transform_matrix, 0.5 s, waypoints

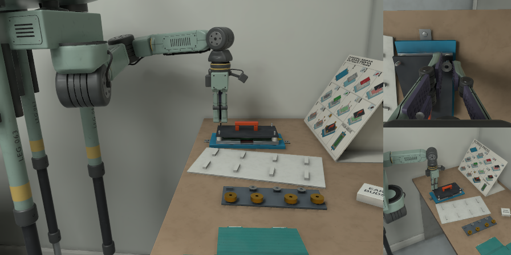R 486 321 74, 0 0 -100, -21 98 0, 15. Base. Camera 762 -627 339, -36 89 -29, 93 36 -4
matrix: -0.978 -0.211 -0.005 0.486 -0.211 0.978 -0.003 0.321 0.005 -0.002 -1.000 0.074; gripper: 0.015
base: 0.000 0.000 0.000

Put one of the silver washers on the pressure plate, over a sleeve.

matrix: -0.978 -0.210 -0.005 0.486 -0.210 0.978 0.001 0.323 0.005 0.002 -1.000 0.070; gripper: 0.010
